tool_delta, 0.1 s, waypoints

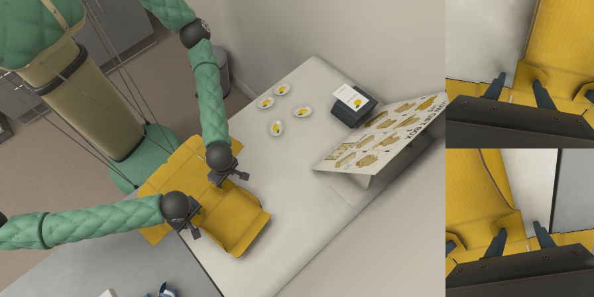R -204 947 176, 2 100 1, -66 2 -75, 56. L -81 945 321, 0 100 0, -65 0 -76, 57. Base. Camera 967, -9 90 43, 100 10 0

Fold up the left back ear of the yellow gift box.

R497502495497499500501 L499500496499500500501 B500500500
